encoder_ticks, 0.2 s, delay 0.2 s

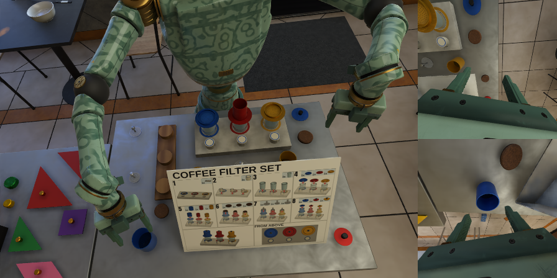R joints 76 41 -66 50 97 -79 18, 662 -408 106, 36 7 -93, -19 98 0, 76. L joints 89 39 -76 83 126 -123 58, 543 240 197, -1 0 -100, 47 88 -1, 72. Torso joints 368. Base. Camera 867 -176 838, -52 5 -85, 24 97 -9
2914,2516,1294,2621,3146,1147,2250,76,3059,2487,1180,2988,3487,651,2705,72,368,0,0,2048

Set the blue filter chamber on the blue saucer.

2881,2485,1293,2579,3114,1203,2217,76,3059,2487,1180,2989,3487,651,2705,72,368,0,0,2048
